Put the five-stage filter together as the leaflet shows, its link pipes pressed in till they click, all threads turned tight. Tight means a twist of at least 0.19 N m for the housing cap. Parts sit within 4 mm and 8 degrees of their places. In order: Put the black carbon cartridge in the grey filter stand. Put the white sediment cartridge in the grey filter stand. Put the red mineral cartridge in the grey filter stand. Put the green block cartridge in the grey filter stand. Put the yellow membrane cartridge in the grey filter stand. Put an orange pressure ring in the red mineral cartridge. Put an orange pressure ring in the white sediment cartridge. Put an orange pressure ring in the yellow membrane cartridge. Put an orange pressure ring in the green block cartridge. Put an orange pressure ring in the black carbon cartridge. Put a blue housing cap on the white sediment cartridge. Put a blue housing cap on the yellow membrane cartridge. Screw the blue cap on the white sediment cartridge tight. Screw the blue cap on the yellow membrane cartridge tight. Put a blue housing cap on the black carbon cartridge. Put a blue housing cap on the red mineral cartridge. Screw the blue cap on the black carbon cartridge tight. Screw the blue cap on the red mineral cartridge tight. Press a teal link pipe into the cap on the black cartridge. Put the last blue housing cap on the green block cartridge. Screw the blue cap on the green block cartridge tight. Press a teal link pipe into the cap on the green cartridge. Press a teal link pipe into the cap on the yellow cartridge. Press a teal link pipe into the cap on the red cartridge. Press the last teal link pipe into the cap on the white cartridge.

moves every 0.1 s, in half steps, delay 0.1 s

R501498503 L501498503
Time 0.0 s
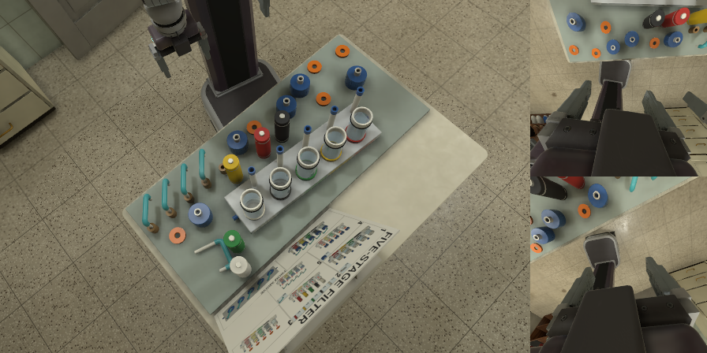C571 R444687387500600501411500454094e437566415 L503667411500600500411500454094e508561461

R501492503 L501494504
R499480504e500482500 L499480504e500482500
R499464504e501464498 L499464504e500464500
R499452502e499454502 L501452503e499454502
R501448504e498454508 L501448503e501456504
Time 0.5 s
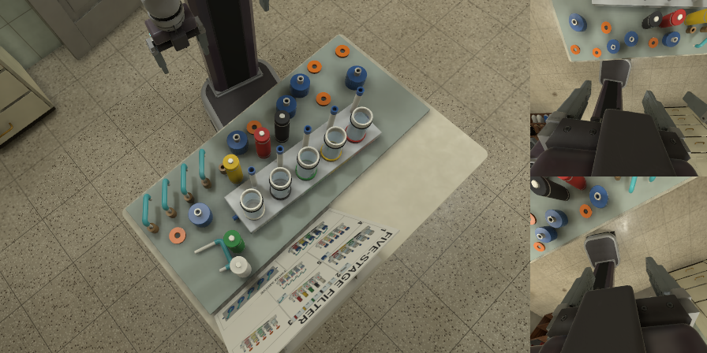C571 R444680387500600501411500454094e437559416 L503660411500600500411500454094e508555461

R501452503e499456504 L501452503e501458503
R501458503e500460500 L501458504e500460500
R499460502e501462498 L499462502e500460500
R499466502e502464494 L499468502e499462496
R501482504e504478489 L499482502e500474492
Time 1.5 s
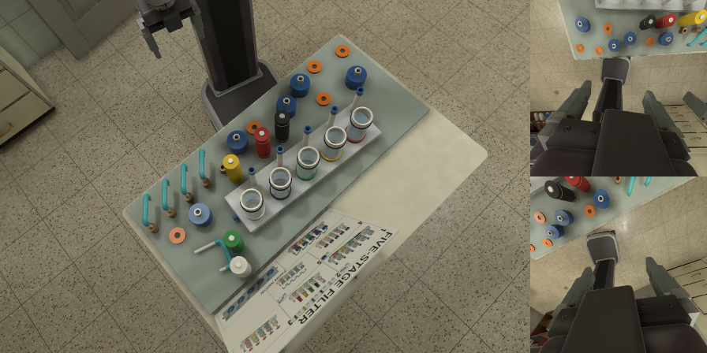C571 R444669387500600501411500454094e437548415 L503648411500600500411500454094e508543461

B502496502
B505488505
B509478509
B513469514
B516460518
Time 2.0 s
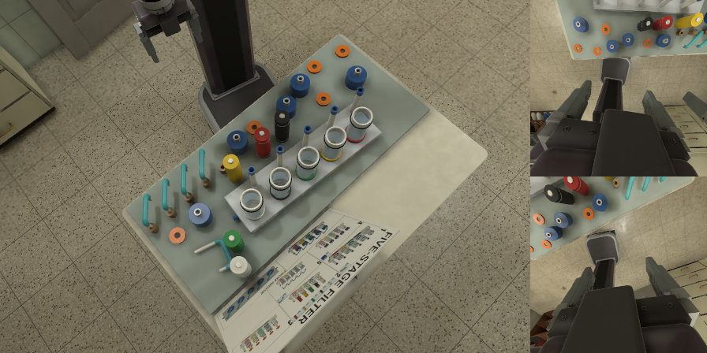C571 R441668381500600500413500451094e433548407 L500648406499600499413499451094e503543455

B519452521
R497500497 B522447523
B525442525
B526439527
B526438528
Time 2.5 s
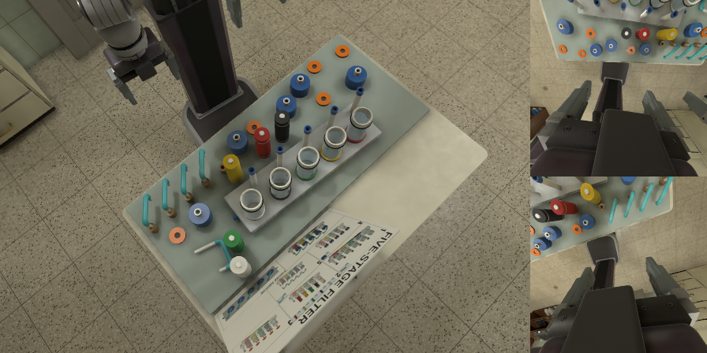C571 R431669354500600501417500444094e421547380 L486648384500600500417500444094e486543433

B526439527
B525442526
B523446524
B520451521
B518457519
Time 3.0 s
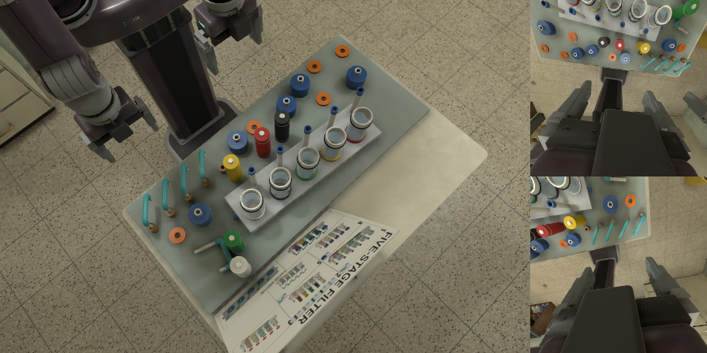C571 R423669324500600501423501436094e411547350 L476648359500600500423500436094e471543410

B514466515
B510475511
B506484507
hold
hold
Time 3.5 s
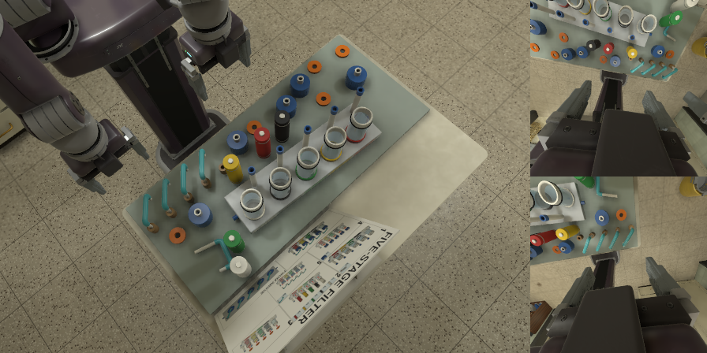C571 R421669313500600501425501433094e408547339 L472648350500600500425500433094e465542401

hold
hold
hold
L499502497
L507516504500508500500
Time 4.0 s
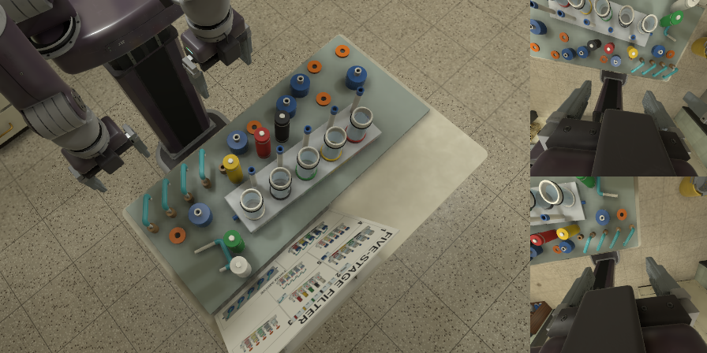C571 R421669313500600501425500433094e408547338 L472649351500600500425500433094e465543400

L517534514500518500500
L530562524500528500500
L541588530498538499471
L549604532498546499500
L551608531498548499500
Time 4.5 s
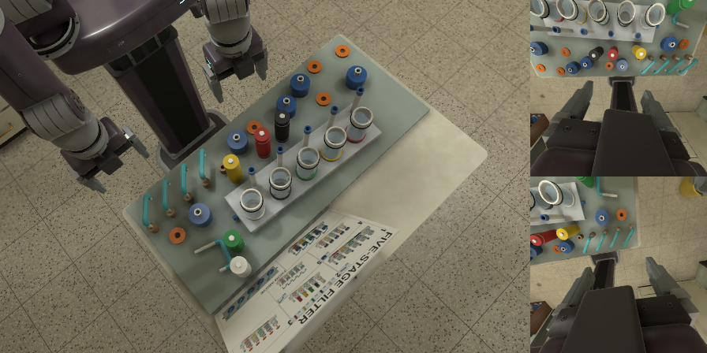C571 R421669313500600501425500433094e408547338 L481668356499600500409500458065e472551390

L551608531498548499500
L551610533498548499500
L550612535499540497500
L548608534499528497500
L542600528
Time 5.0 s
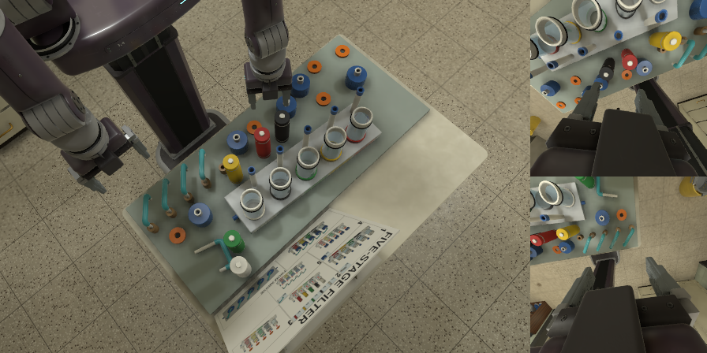C571 R421669313500600501425500433094e408547338 L495699364499600500400499495065e489574378

L533588523
L521566515
L508540507
L501518503
L499504502
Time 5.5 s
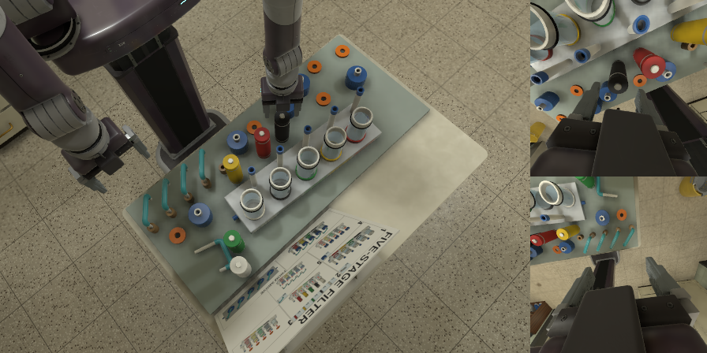C571 R421669313500600501425500433094e408547338 L500714367500600500400500496065e496588375

hold
hold
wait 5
L499498504
hold
hold
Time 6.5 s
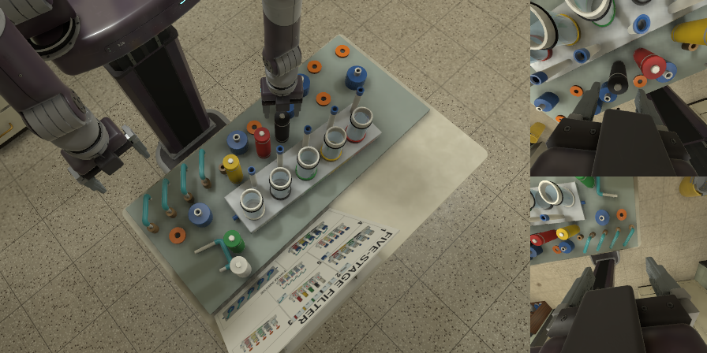C571 R421669313500600501425500433094e408547338 L500715367500600500400500496065e496588375

hold
R513508493 L500516500
R529520482500498500500e512510487 L503532499e510532480
R550538461e540540458 L502536501e510536480
R567552448500498500471 L500528500
R577558440 L500516500
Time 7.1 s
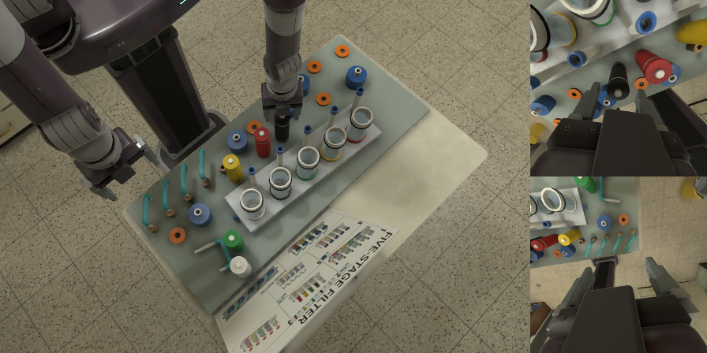C571 R429675307499600501426500433088e416556330 L500721367500600500400500496065e498595372

R580562439 L499504504500500500460
R580562439 L498498506500500500460
R580562437499502497500 L499498504500500500460
R582562438499504497500 L499498502500500500490
R582564438497504497500 L499496502500500500490
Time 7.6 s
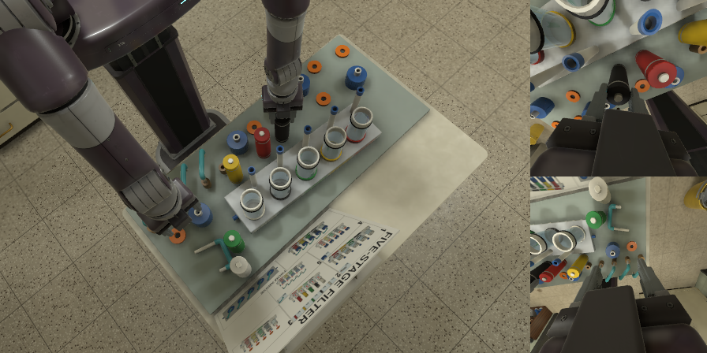C571 R451693290499600502426500433065e431578318 L501722367500600500400500496040e498596372

R580566437497504497500 L499478502500500500490
R575564442497504497500 L497460501
R550544461 L498454499
R525524481496502499500 L498458499500502500500
R514514490 L499460497
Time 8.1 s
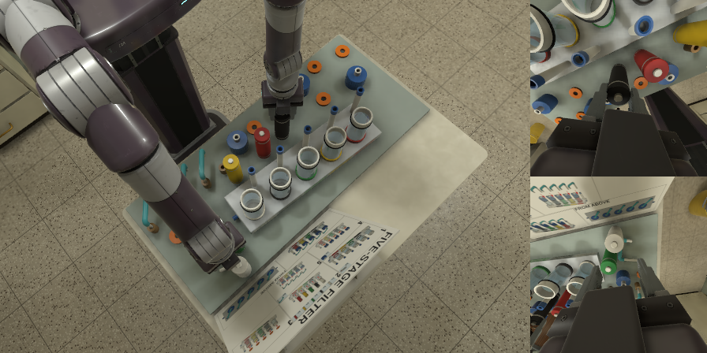C571 R468708275499600502424500435065e438601313 L501715366500600500400500497040e496587374

R513512492499502497500 L499460496
R514514490 L499460497
R514516490 L498456493500502500500
R508520494 L498430479500504500500
R503522499 L499402462500506500500
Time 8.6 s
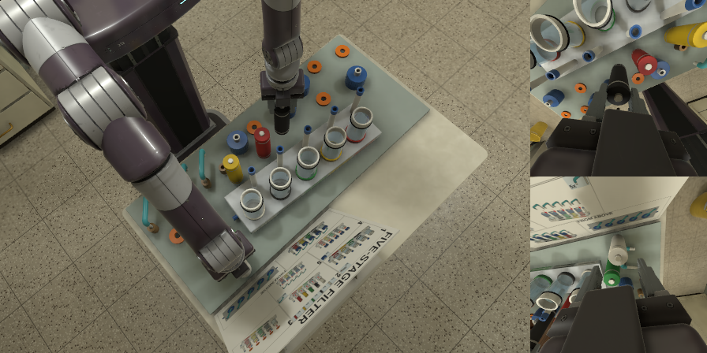C571 R472713273499600501423500436065e439610312 L500703364500600500400500498040e493575378

R499514502 L495404448502510501500
L494420431500512500500
L494442412500514500500
L494458398500514500500
L497474390500514500500
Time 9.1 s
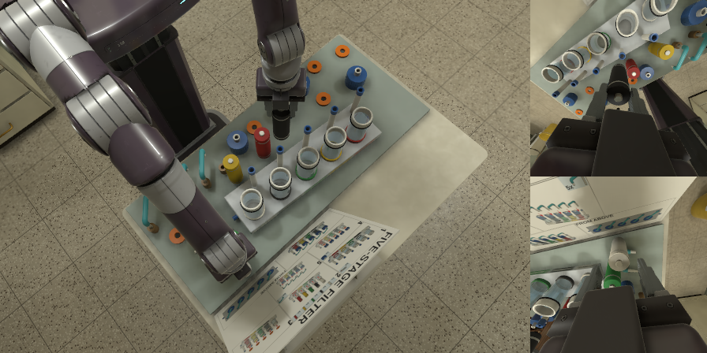C571 R472716272500600501423500436065e440612312 L499682345500600501400500509040e484566378

L496486394498512499500
L494500419496508499500
L495512450496506499500
L499520477
L500524494
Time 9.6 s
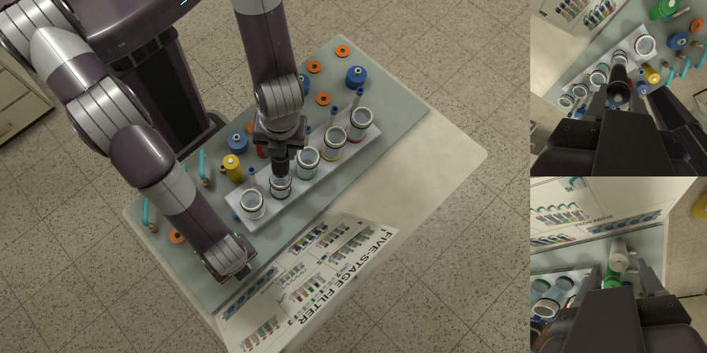C571 R472716272500600501423500436065e440612312 L498681323501600501401500517040e482576370

L499516502
hold
hold
hold
hold
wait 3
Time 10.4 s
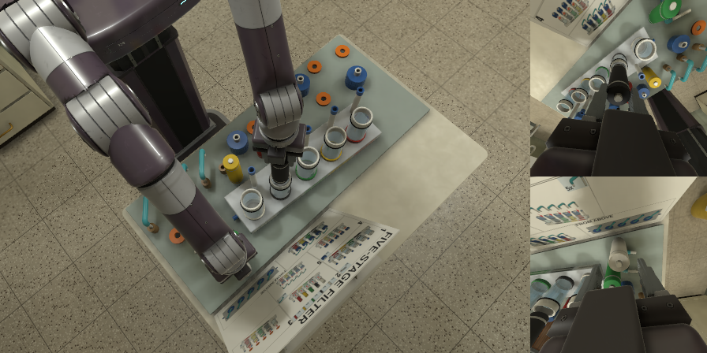C571 R472716272500600501423500436065e440612312 L498684323501600500401501517040e482577369

hold
R498496506
hold
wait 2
R499512502
R499526502498500499500
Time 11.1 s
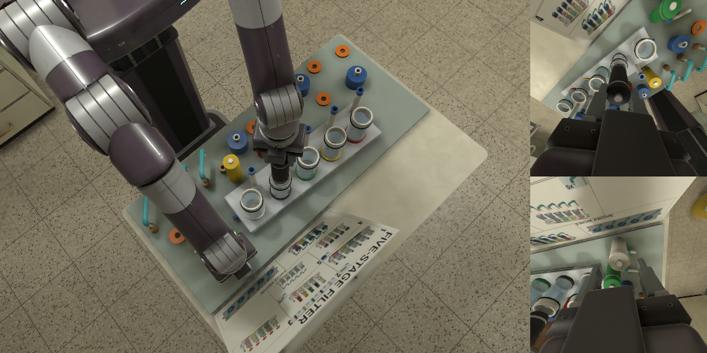C571 R472716273500600501423500436065e440612312 L498684323501600500401501517040e482577369

R497530503
R499524504
R499512504
R499504504
hold
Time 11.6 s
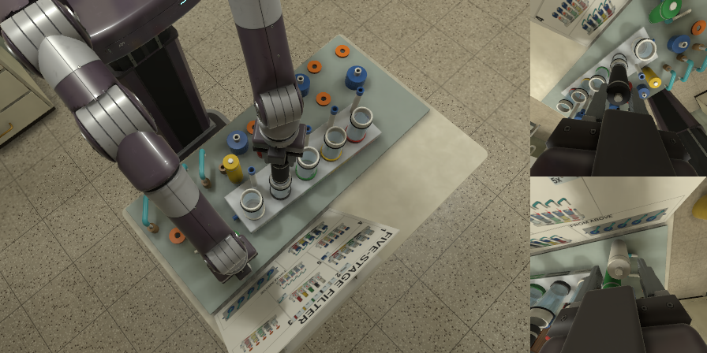C571 R472722273500600500423500436065e440618313 L498684323501600500401501517040e482577369

hold
R499496504500500500460
R499496504500500500460
R499496502500500500460
R499498502500500500490
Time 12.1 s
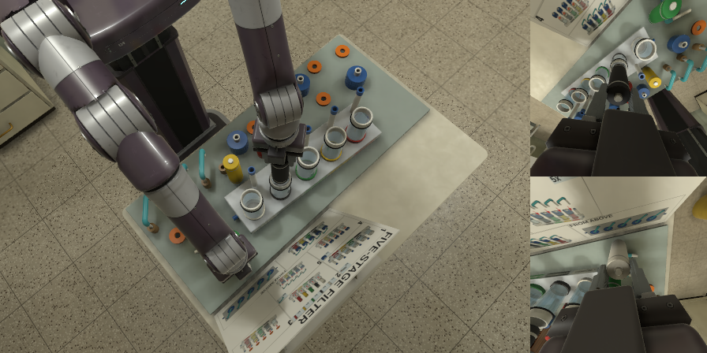C571 R472722273500600500423500436040e440618313 L498684323501600500401501517040e482577369

R499498504500500500490
R499498504500500500490
hold
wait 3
L501508504499500502500
L501520504
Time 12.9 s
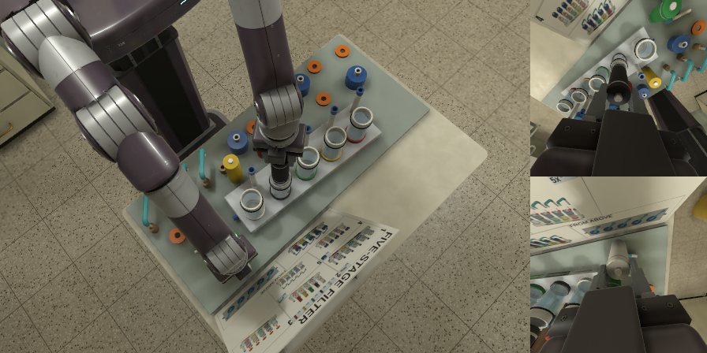C571 R472722273500600501423500436040e440618313 L498685323500600500401500517040e483578369

L501526504
L499530502
L499548502
L499564504
L499574504
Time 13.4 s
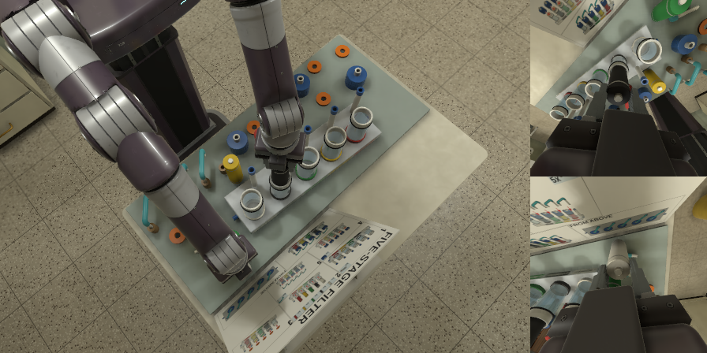C571 R472722273500600501423500436040e440618313 L498697323500600500401500517040e484587366

L499576504
L499564504
L499548504
L499532504
L499520502
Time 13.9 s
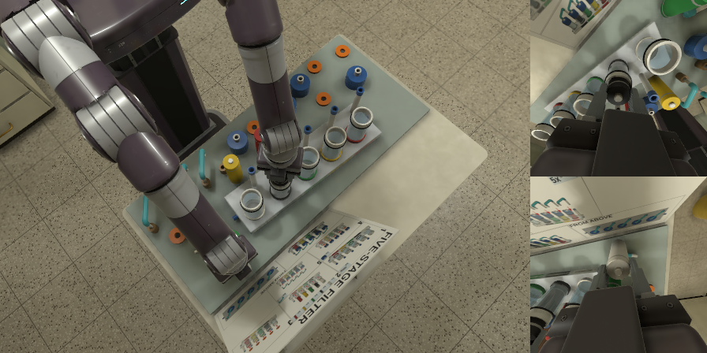C571 R472722273500600501423500436040e439618313 L498714323500600500401500517040e485600363

L499508502
R499494504 L499500502500500500515
R499476504
R499452502 L499496502
R499426502 L501482503
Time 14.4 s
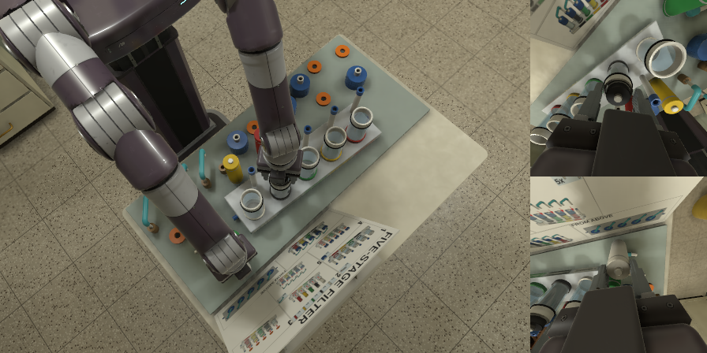C571 R472718273500600500423500436040e440613313 L498715323500600500401500517055e485601363

R499406504 L499468504
R499398504 L498462508500498500500
R500402506 L495464515500494500500
R502416513 L490472532500488500500
R504434526499496502500 L482484551500478500510
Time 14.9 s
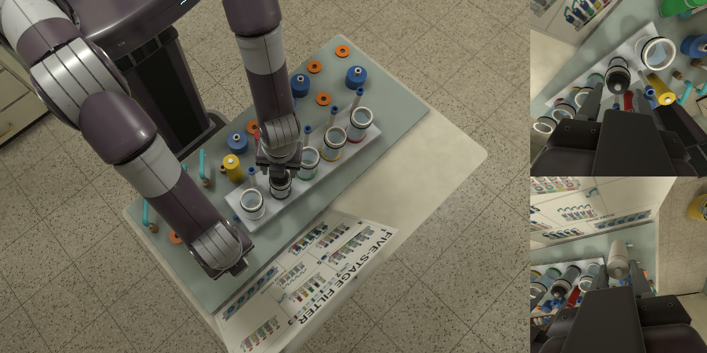C571 R472694274500600500423500436040e438592315 L497707326500600500401500512055e484592365

R510444549500490500500 L473494573500466500500
R515450574500486500500 L467502592500458500500
R518456596500482500500 L465510598500456500500
R522464612502478501500 L467516592502460501500
R522474612502478501500 L477518568502470501500
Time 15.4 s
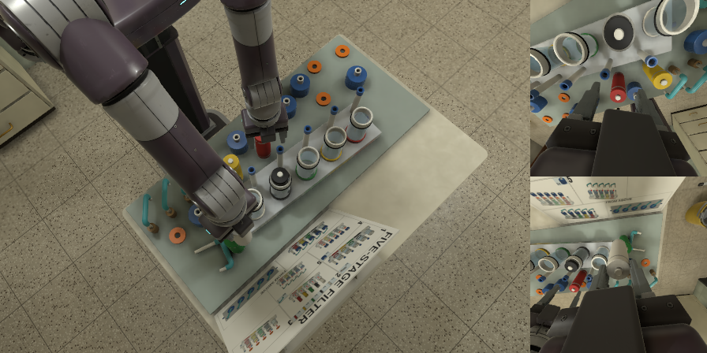C571 R477682294500600499433500426040e440575328 L489708349500600499403500476065e482584368

R521484601502478501500 L484522545502482501500
R515498574502482501500 L493524523502492501500
R508508547502488501500 L498524508
R503518524 L497514501
R499522510
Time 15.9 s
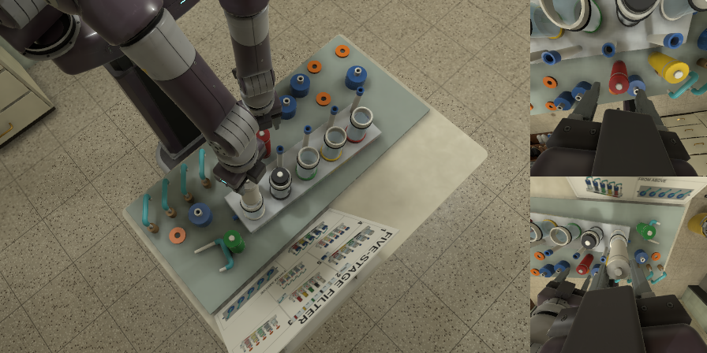C571 R480682311500600500443500418040e443571337 L487714355500600501405500468065e483589368

R499514504
hold
hold
hold
hold
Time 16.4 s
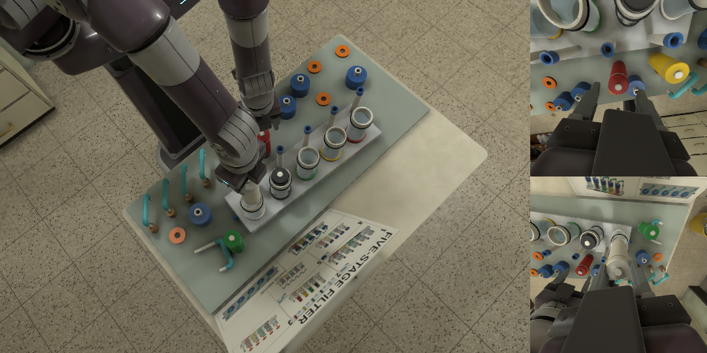C571 R480684311500600500443500418040e444572336 L487714354500600501405500468065e483588368

hold
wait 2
R496498501 L499516502
R494502498 L500534500498500499500
R496512499 L500538500
R497522501 L499530502
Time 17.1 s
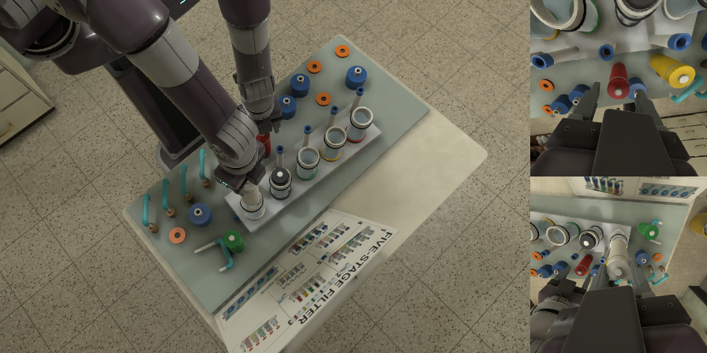C571 R480686311500600500443500418040e444573336 L487720354500600500405500468065e483594366

R499526502 L499516502
R499530502 L499504502500500500460
R497546503 L499498502500500500460
R497562501 L497498501500500500460
R499576502 L497498501500498500490
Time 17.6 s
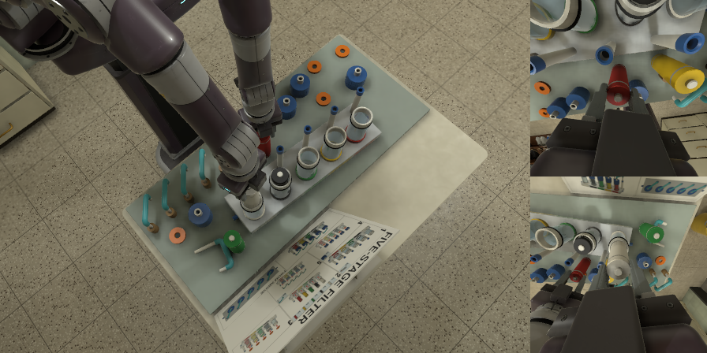C571 R480698311499600501443500418040e448582333 L487722354500600500405500468040e483596366

R499578502 L500494500498500499490
R499566502 L499480502498500499490
R499548502 L501462503
R499532502 L505434504502498501500
R497520501 L511408504502496501500
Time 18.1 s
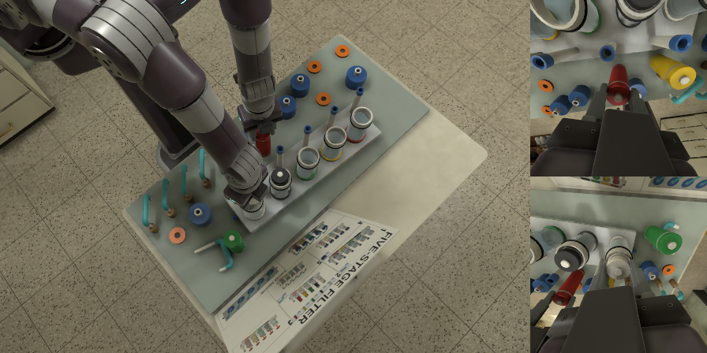C571 R480714311500600501443500418040e451596331 L488714354500600500406500467040e483588368

R499508502 L523396505500492500500
R499504502498500499515 L537396508500488500500
L556408509502482501500
R499498502 L570420511502478501500
R499480502 L584434514502474501500
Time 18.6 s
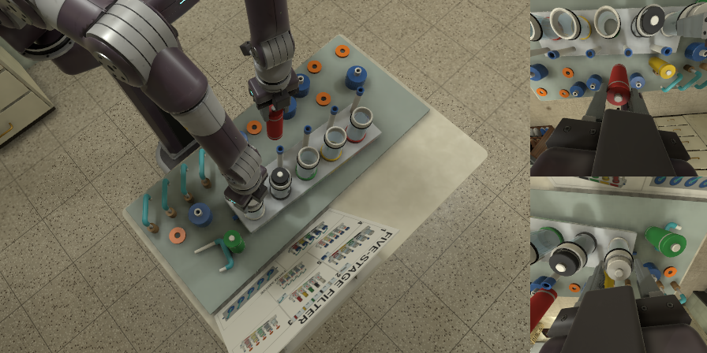C571 R480715310500600500443500418055e451597331 L500689356500600499411499455040e488567381

R497464501 L596446515501472498500
R495460496500502500500 L605462518501470498500
R489464488500504500500 L611476520501470498500
R481474467500510500500 L615484519501472498500
R473488445502516501510 L616488518501474498500
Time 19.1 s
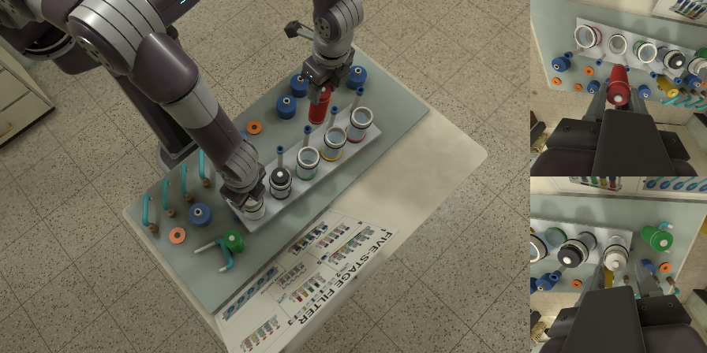C571 R478707307500600500440500420055e448590329 L528679360499600499426499433040e502565391

R461504423502520501500 L610496516501476498500
R455516415500522500500 L598500514501478498500
R460522427497520501500 L574508513501484498500
R471524451497514501500 L545514510501490498500
R484526478 L523520507
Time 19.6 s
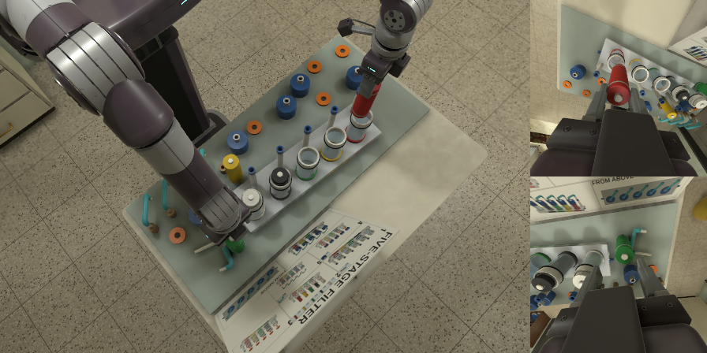C571 R469711288500600501427500432065e441597318 L551681363499600500439499421040e513574394

R494524494498502499500 L507522504
R498514499 L499514504
hold
hold
hold
hold
